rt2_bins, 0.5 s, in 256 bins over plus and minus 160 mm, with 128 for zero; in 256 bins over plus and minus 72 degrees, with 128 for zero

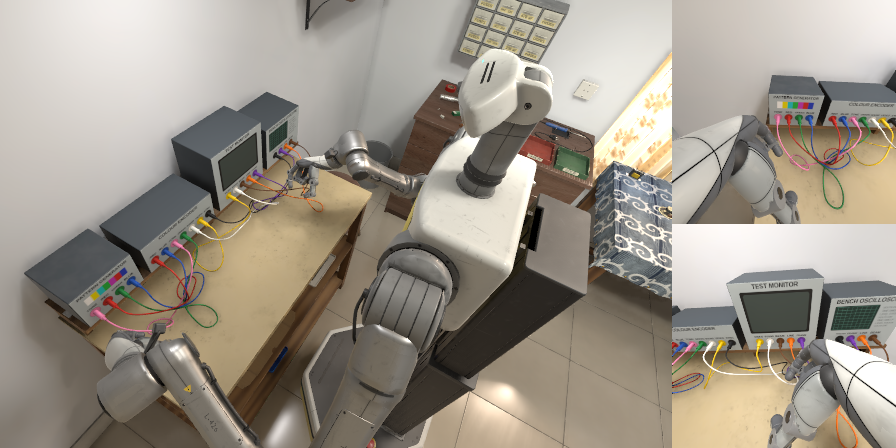R 499 -156 951, 4 58 -81, 96 -26 -14, 34, tips 14 16 125, 16 86 127, 7 47 80, -11 44 71. L 502 410 951, 4 -58 -82, -96 -26 14, 35, tips 14 -16 125, 16 -86 126, 7 -47 80, -11 -44 71. Base. Camera 97 532 1744, 22 -61 -76, -87 -48 13

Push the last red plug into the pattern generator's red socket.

0 128 127 128 128 128 128 171 128 128 128 128 128 128 128 128 128 128 128 128 127 129 128 128 128 127 170 128 128 128 128 128 128 128 128 128 128 128 128 128 128 128
